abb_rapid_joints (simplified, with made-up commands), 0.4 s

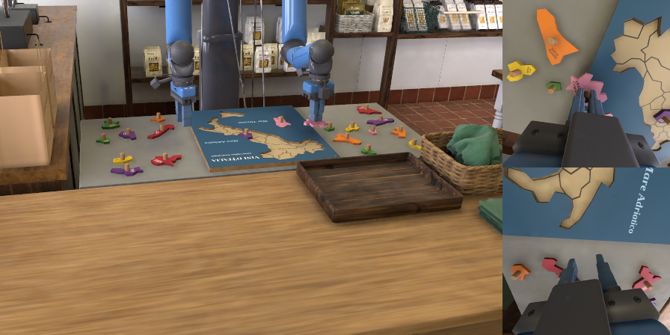R joints 12 -11 122 1 -111 -111, 352 -273 47, 1 1 -100, 99 15 1, 38. L joints -9 6 106 0 -112 15, 455 155 54, 0 1 -100, 9 -100 -1, 11. Torso joints 752. Base. Camera 2019 -691 719, -84 33 -44, 35 94 4
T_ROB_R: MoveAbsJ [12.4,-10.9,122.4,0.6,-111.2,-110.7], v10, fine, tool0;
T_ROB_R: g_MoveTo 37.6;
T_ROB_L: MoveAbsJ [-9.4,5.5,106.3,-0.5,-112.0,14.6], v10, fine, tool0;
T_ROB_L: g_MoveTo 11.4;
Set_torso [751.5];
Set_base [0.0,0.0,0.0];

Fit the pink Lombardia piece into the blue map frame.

T_ROB_R: MoveAbsJ [34.1,-9.7,121.3,0.1,-111.3,-132.6], v300, fine, tool0;
T_ROB_L: MoveAbsJ [-17.0,18.8,88.2,-0.4,-107.1,57.3], v300, fine, tool0;
T_ROB_L: g_MoveTo 0.4;
Set_base [-0.1,-0.1,0.0];
